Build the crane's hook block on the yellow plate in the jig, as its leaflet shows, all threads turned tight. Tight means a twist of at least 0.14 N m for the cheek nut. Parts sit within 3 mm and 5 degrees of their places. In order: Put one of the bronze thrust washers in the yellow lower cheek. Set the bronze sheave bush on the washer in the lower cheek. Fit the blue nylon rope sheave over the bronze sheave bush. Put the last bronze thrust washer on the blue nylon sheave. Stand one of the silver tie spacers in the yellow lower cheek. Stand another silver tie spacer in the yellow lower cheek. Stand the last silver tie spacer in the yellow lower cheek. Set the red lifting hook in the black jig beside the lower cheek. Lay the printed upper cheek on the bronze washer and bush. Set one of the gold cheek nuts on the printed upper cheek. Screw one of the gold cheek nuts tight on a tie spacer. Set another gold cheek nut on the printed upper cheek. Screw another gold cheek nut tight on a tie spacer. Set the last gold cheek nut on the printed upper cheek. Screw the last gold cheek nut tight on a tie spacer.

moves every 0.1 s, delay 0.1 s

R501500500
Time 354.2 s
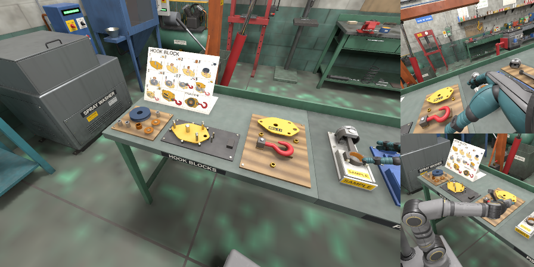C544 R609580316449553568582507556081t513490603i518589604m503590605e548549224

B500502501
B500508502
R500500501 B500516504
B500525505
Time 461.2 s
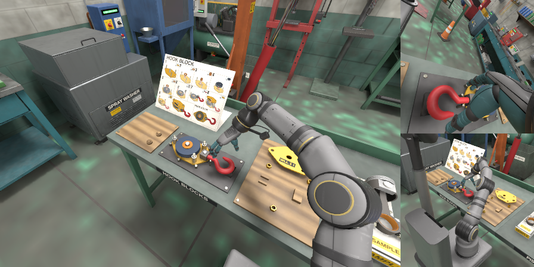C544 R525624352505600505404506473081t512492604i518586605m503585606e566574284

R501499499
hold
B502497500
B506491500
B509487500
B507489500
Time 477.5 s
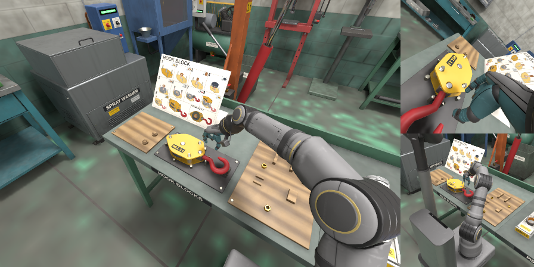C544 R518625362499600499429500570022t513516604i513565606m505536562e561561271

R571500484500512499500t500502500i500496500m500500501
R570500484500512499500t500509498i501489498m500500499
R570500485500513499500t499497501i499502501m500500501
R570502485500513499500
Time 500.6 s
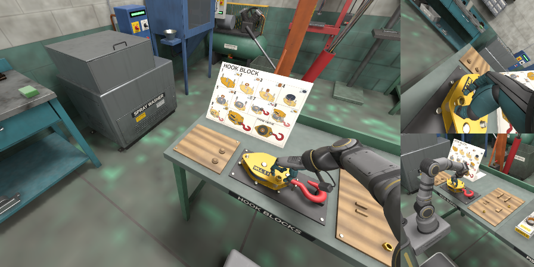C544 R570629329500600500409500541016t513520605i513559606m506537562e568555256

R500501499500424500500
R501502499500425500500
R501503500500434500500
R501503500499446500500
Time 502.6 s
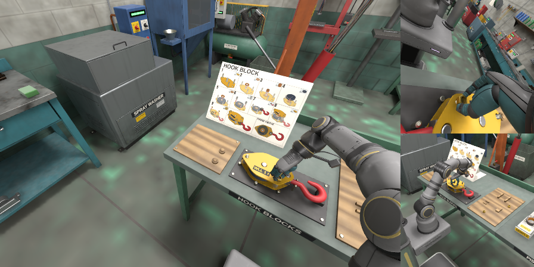C544 R570631329501600500401501489006t512525604i513551605m506537560e573560264

R502499499500578501500
R502499499500578500500m500500497
R501499498500578500500t505518494
R501499498500577500500
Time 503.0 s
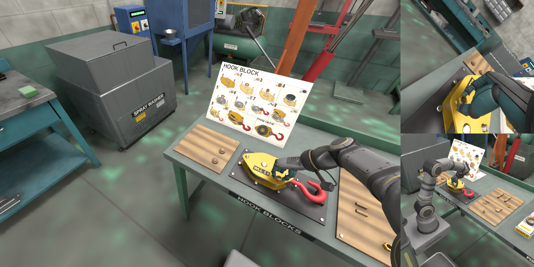C544 R570631330500600500428501569006t510525604i516551606m506537556e563551249

R501500498500570500500t506517495m500500498
R500500498500562500500
R500500498500555500500
R499499499501550500500t507515495i500482493m500500498
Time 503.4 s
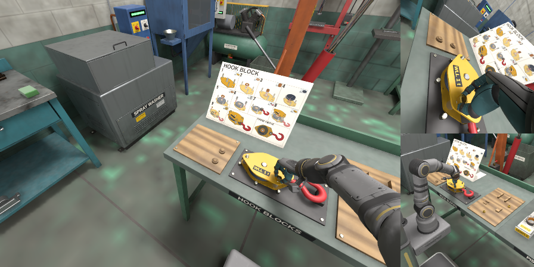C544 R571631329500600499493501600005t511527604i516552606m506537555e552548238

R499499500501546500500e476500492
R499499500501543500500
R499499500501544499500
R499500500500549499500
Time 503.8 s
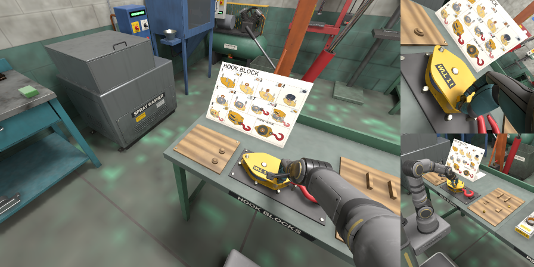C544 R571631329499600500543501590006t514527604i513553606m506537553e544548237

R499499501500554499500
R500498501500562499500e463512530
R500498501500569499500
R500499501500574499500
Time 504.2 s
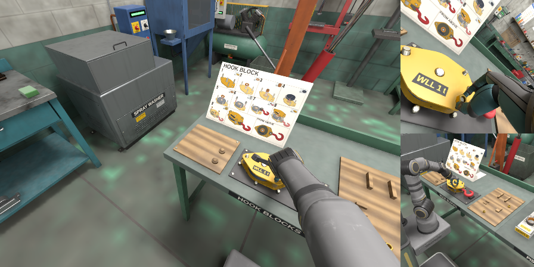C544 R571631329499600501589500545006t515525605i513551606m506537553e533552245

R499501501499577500500e451542562
R499501501499577500500t502517494i503484494m500501500
R499501501499578501500
R499501501499577501500e505545565
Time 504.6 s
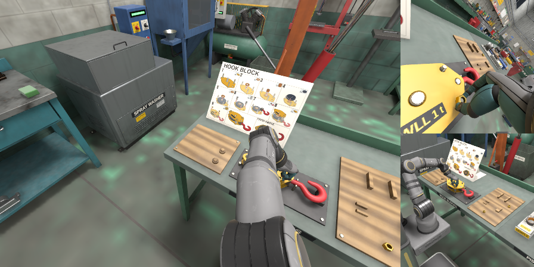C544 R571631329500600501592500461007t514525605i513551606m506538553e520566265

R499501502499577501500e522539559
R499500502499569501500
R500500501499559501500
R500500501499540501500
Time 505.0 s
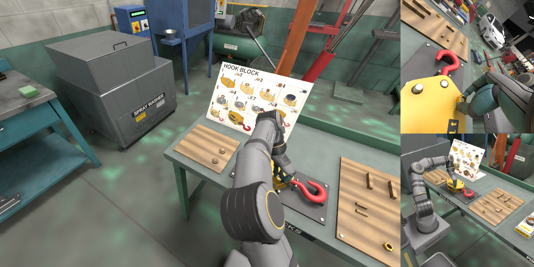C544 R570631329500600501537501407006t514526604i513552606m506538553e526577281

R501500501499522501500
hold
hold
hold
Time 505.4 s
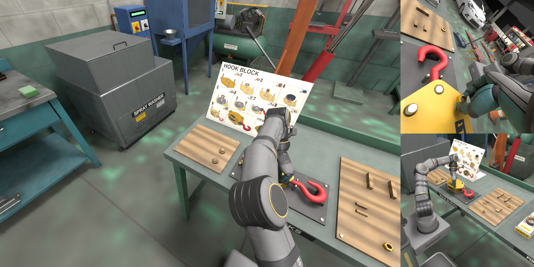C544 R570631329500600500518500402006t514526604i513552606m506538553e529579284

R500499500t502514495i502484494
R500498500500497500500t501506498i501493498
R500497500500492500500t500499500i501500500e498494495
R500496500500486500500i501501500
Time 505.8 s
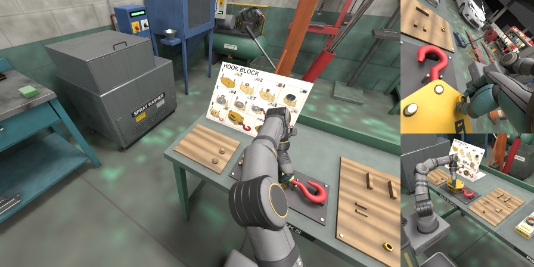C544 R570631329500600500521500402008t514525604i513553606m506538553e529579284

R501496500500475500500t500499500i500501500
R501496500501464500500t500498500i500502500
R501497500501448500500t500496500i500503500e480475466
R501498499500436500500t499494500i499506499m500499504
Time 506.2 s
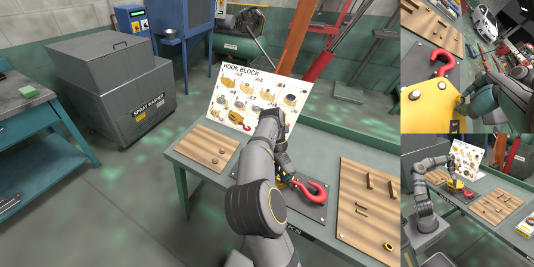C544 R570630329500600501553501415012t514523604i513556606m506538553e524574278

R501499499500428500500t499497500m500500505
R501499499500425500500i499503499m500500505e501456438
R501499500500423499500i500500499m500500505
R501500500500424499500i500499500e537455437
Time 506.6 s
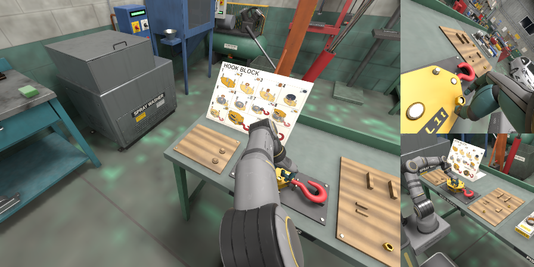C544 R571629329499600500598501481017t513520604i512560605m506537559e523560259

R500501500500431499500m500499503
R500502501500440500500
R500503501500447501500e542483465
R500504500500449501500e523492473
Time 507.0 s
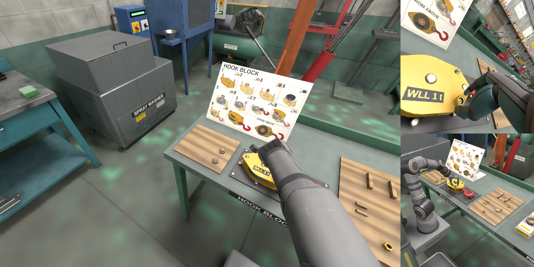C544 R571629329500600500586500552016t513520604i512560605m506536562e539550243

R500502500500450500500e512496478
R500499500501450500500
R502498501501452499500
R503499501501454499500
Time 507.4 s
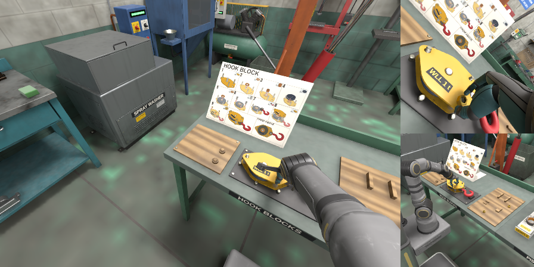C544 R570630329499600499545501589016t513520604i512560605m506536562e544548236

R503500500501456499500
R502499500501455500500
R502499501501450500500
R501498502501443500500
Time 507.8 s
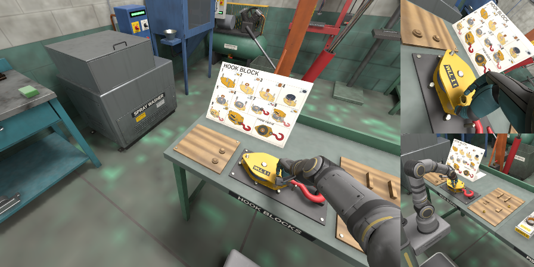C544 R570630329500600499496501600016t513520604i512560605m506536562e551548237

R501498502502436500500
R501498502502430501500
R501499501502426501500
R501500500501424501500
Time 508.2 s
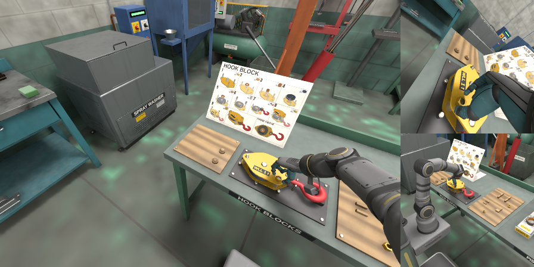C544 R570630330500600500429500571016t513520604i512560605m506536562e561551249

R501500499501423500500
R501500499500423500500
R501501499500423500500
R501502500500424500500
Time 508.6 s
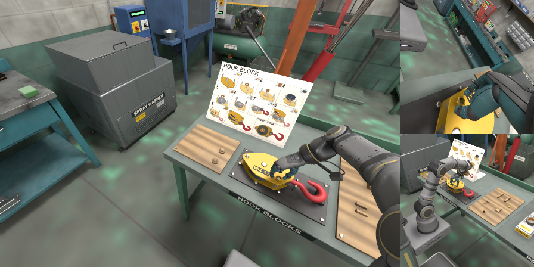C544 R570630329500600501400500491016t513520604i512560605m506536562e572559264

R501503500500433500500
R501503500499445500500
R500502500499463500500
R500501500
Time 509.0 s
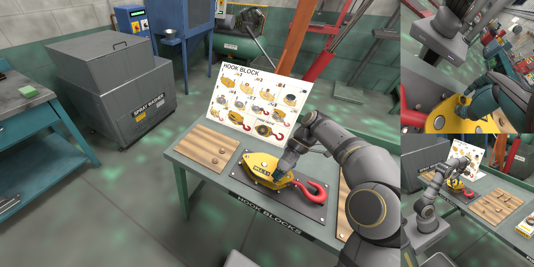C544 R570631329500600500428500431016t513520604i512560605m506536562e573568274

hold
hold
hold
R501500499500501500500t499501500i500499500
R501500499500502500500t499504500i500496500
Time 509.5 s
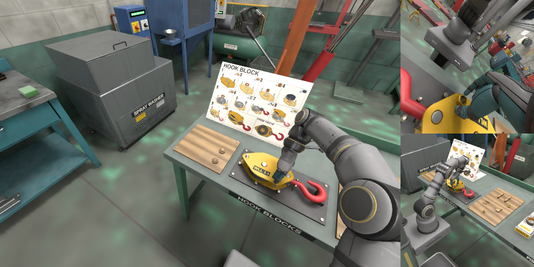C544 R570631329500600500432500426016t513520604i512560605m506536562e573569275

R501500499500505500500t500504500
R501499499500509500500t500504500i500495500
R501499499500520500500t500504500i500495500
R501499499500533500500i500495500
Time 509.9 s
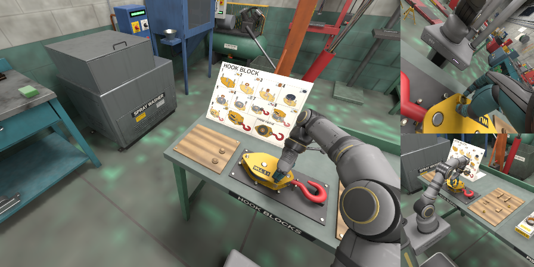C544 R570631329500600500426500433009t512524604i513554605m506536562e574568274

R501500499500550500500t500499500i500495500
R501500499500564500500t501502499i501498499
R501500500500573500500t502509497i502492497m500500499
R501499500500577501500t502516495i502487495m500500497
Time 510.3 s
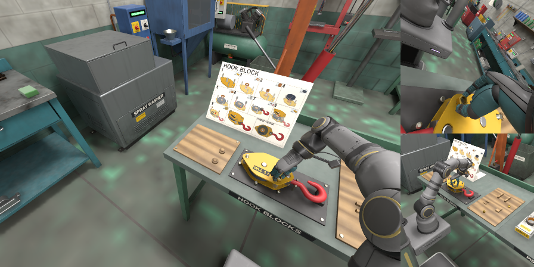C544 R570631329500600500401500490008t512524604i513552605m506536562e573560264

R501499500500577501500t503517495i502485495
R502499499500578500500i502486495m500500497
R502499499500577500500m500500497
R502499499500576500500
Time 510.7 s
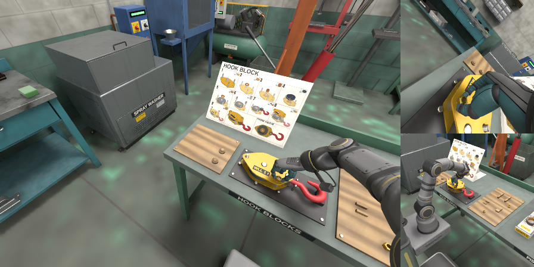C544 R570631329500600499428500570006t512525604i513551605m506536558e562551249

R501499499500569500500m500500497
R501499499500562500500
R501500498500555499500
R500499499501549499500m500500498e475499485
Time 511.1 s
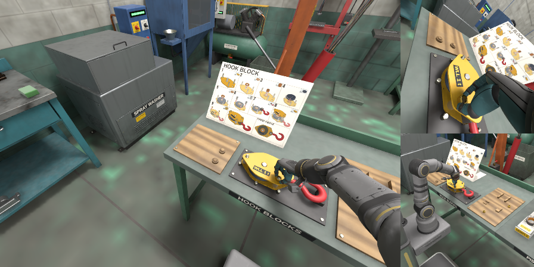C544 R571631329499600499495501600006t513527604i513553605m506536555e552548238

R500499500501545499500
R500499500501542499500
R500499500500544499500t501513496m500501499
R500499500500549499500e472505512
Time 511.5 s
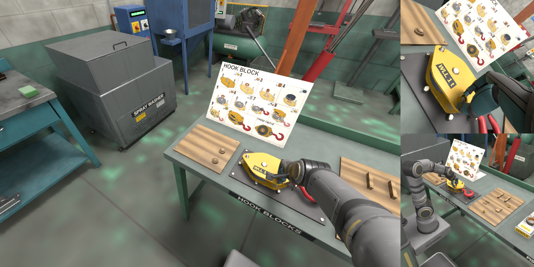C544 R570631329499600500543501590006t513527604i513554605m506537553e544548237

R501499501500554499500
R501498501500562499500e457514531
R501498500500569499500
R501500500500574499500
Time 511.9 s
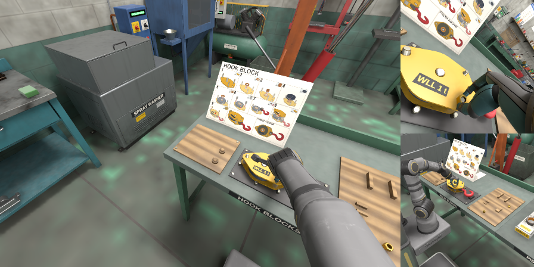C544 R571631329500600501590500545007t512526604i513552605m506537553e531552245

R500501500499576500500
R500501500499576501500t503515495e472545565
R500501500499577501500
R500500499499577501500
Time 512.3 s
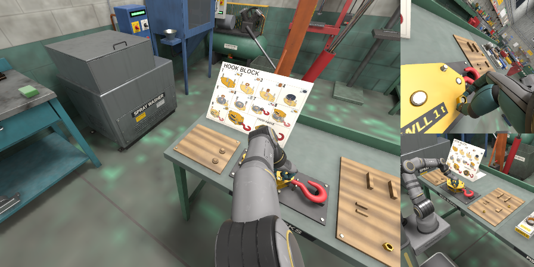C544 R571631329500600501592500461007t512526604i513552605m506537553e519566265

R499500500499577501500e523537557
R499500500499569501500
R500500500499558500500
R500499500499539500500
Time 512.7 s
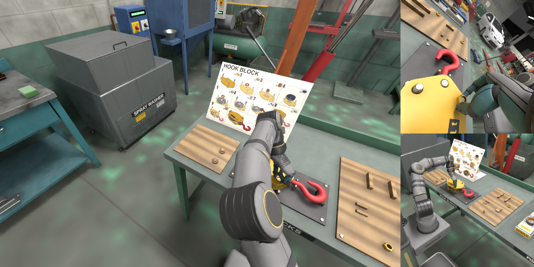C544 R570632329500600500536500407006t514526604i513552605m506537553e526578282

R500499500500522500500
hold
hold
hold
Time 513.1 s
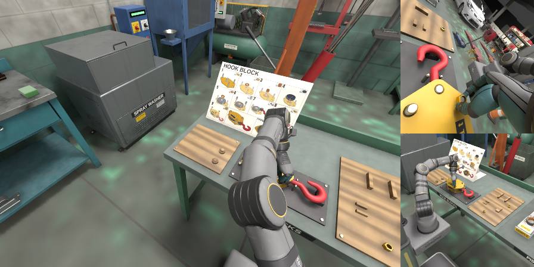C544 R570632329500600499517499402006t514526604i513552605m506537553e529580285

hold
R501498500501498500500t500510497i501490497
R501497500501496500500t500502499i500498499
R501497500501491500500t500499500i500501500
R501496500501485500500t500499500i500501500e495491491
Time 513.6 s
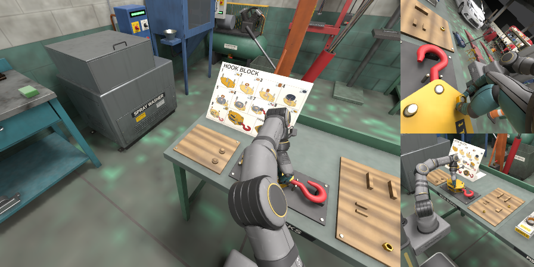C544 R570632329500600500519500402008t514525604i513553605m506537553e528579284

R501495500500475500500t500498500i500502500
R501495499500465500500t500498500i500502500
R501497499500452500500t500496500i500503500
R501498499501440500500t500497500e479469457
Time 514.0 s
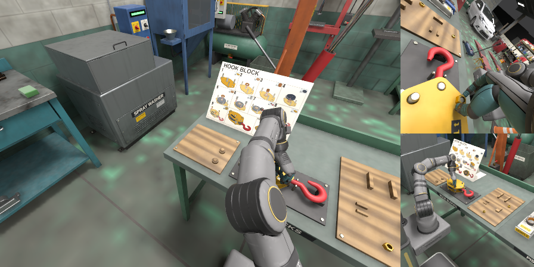C544 R570630329500600500546500411011t514523604i513556605m506537553e524575278

R502498500501432500500t499498500i500502500m500499504
R502499500500429500500t499499500i500502500m500499506e497458441
R502499500500428499500t499499500m499499507
R501499500500428499500m499500505
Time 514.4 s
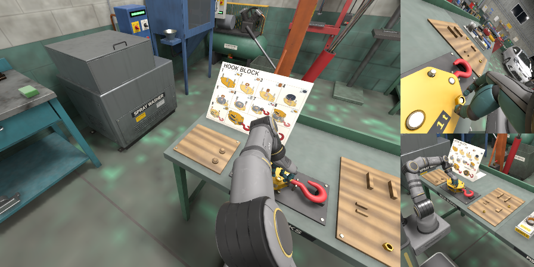C544 R571630329499600500594501466014t513520604i513558605m506536557e522562261

R500500500501430499500m500500504e542460442
R500501500501433500500m500500502
R499503500500436501500e549476457
R499505500499438501500e534487467
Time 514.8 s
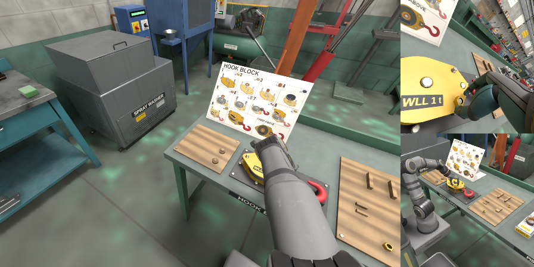C544 R571629329500600501591500542015t513520604i513559605m505536562e536550243

R499503500500442500500e523493476
R501500501501448500500
R502498501502453499500
R503499500501456499500
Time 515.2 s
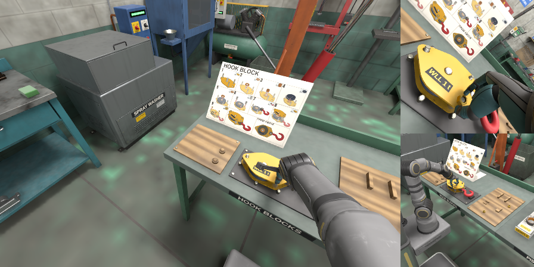C544 R570630329499600499548501588015t513520604i513559605m505536562e544548236

R503499500501456499500
R503500500500455500500
R502499501501453500500
R501499502501446500500
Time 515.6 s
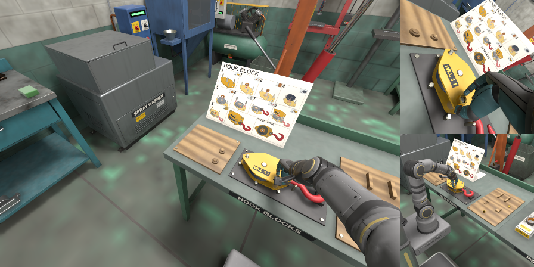C544 R570631329499600499500501600015t513520604i513559605m505536562e551548238

R501498502502438500500
R501498502502432500500
R501499501502429501500
R501500500501428501500
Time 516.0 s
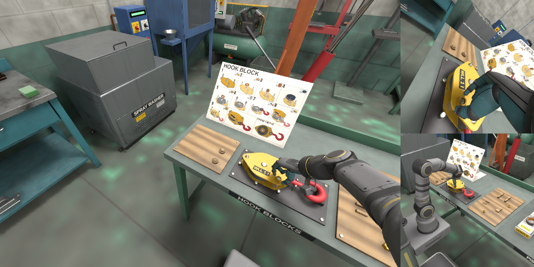C544 R570630329500600500437501578015t513520604i513559605m505536562e561550248

R501500499500427501500
R501500499500427500500
R501500499500428500500
R501501499500428500500
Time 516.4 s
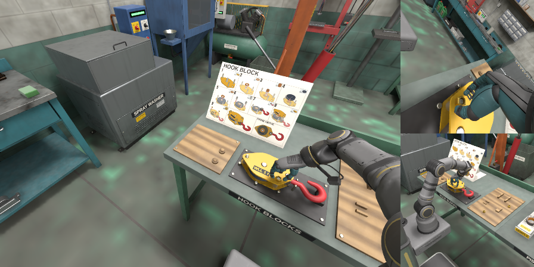C544 R570630329500600500400500507015t513520604i513559605m505536562e572559263

R500502500500429500500
R500503500500437500500
R500503500500448500500
R501502500499465500500
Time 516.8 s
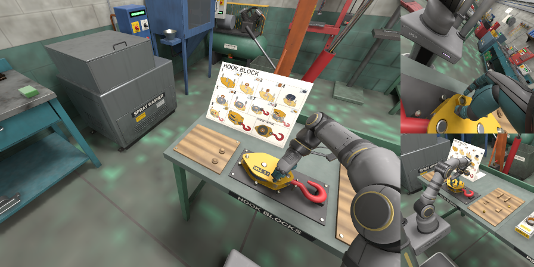C544 R570631329500600501424500435015t513520604i513559605m505536562e574568274

hold
R501500500500493500500
hold
R500500499
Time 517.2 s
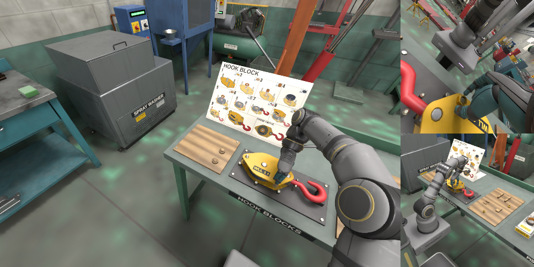C544 R570632329500600500441500420015t513520604i513559605m505536562e573569276

hold
hold
R500500500500501500500t500504500i500496500
R501500500500502500500
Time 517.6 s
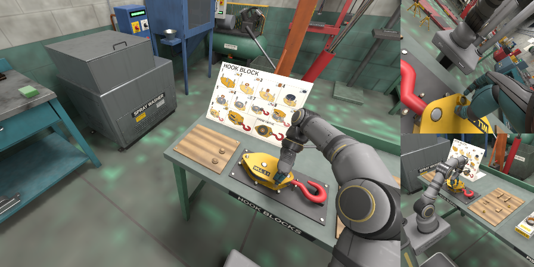C544 R570632329500600500440500420014t513520604i513558605m505536562e573569276

R501500500500505500500t500504500i500495500
R501500500500509500500t500504500i500495500
R501499500500519500500i500495500
R501499500500532500500t499499500i500495500
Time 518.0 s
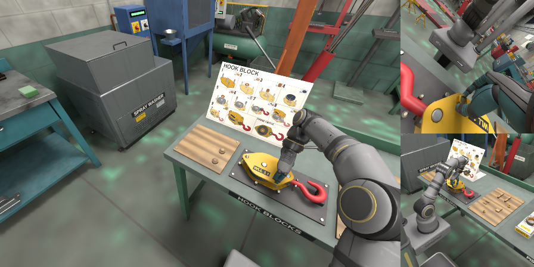C544 R570632329500600500433500426008t513524604i513553606m505536562e573569275

R501499500500548500500t500503499i500496499
R500500500500560501500t501510497i501490496m500501498
R501499500500568501500t502516495i502485494m500500497
R501499500500572501500t502516495
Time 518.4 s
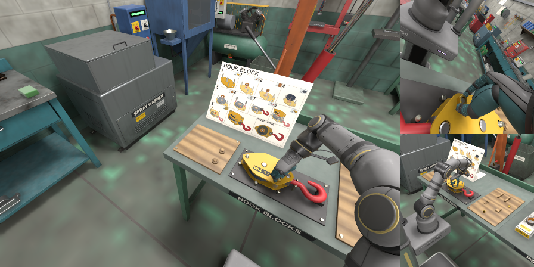C544 R570632329500600500403500476007t513525604i513551605m505537560e574562267

R501499499500573500500t502516495m500500497
R501499499500573500500
R501499499500573500500m500500497
R501499499500572501500t503516495
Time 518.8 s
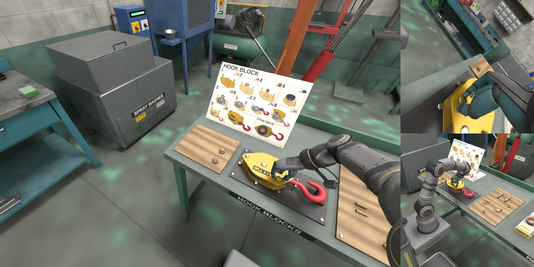C544 R570632329500600500417500555006t512525604i513551605m505537557e566552252

R501499499500572501500
R501500499500571500500m500500498
R501500499500563500500
R500499499500554499500
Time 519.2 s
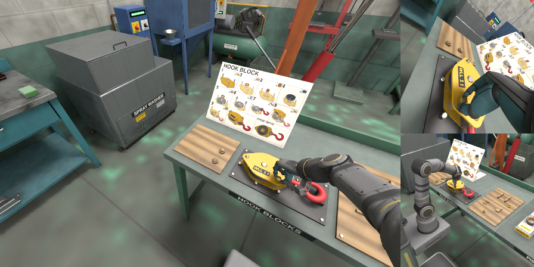C544 R571632329500600499481501598006t512526604i513553605m505537555e554548240

R500499499500547500500i503484495m500501498
R500499500500543499500e478501493
R500499500501541499500t503513496i503483494
R500500501500540499500
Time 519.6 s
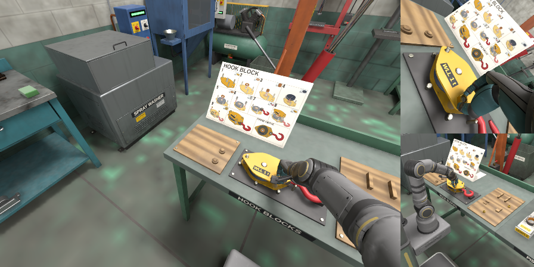C544 R571632329499600500532501595006t512527604i514553606m505537553e547548237

R500500501500540499500
R500500501500542499500e484503514
R500499500500544499500
R500498501500547499500
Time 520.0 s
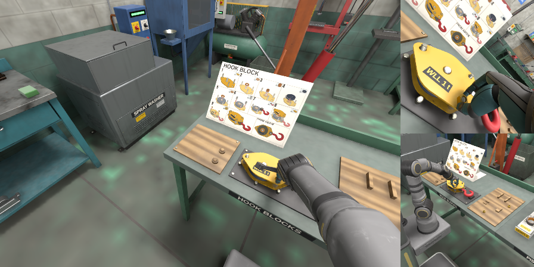C544 R571632329499600500571500570006t513526604i513553605m505538553e541549240

R500498501500554499500
R500498501499562499500
R499500500499568500500
R499500500499571501500
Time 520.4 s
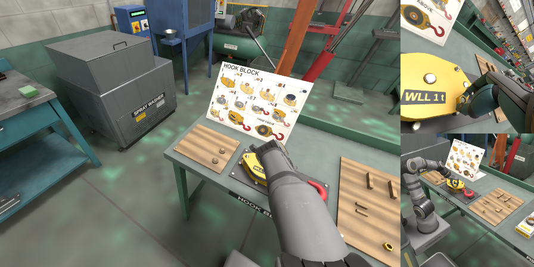C544 R571632329500600501599500511007t513525604i514552605m505537553e526556252

R499500500500572501500e478544561
R499500501499573501500
R499500501499573501500e510541558
R499499501499571501500
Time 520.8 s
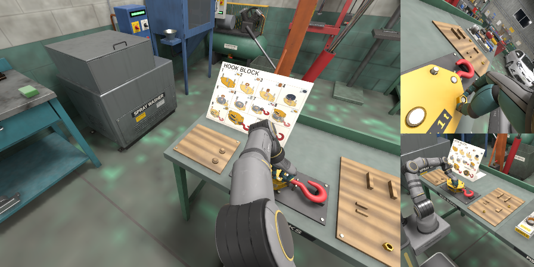C544 R571632329500600501576500435007t513525604i513552605m505537553e521570272

R499499501499563501500t504515495i502486495
R499499501499551500500
R499499501499534500500
hold
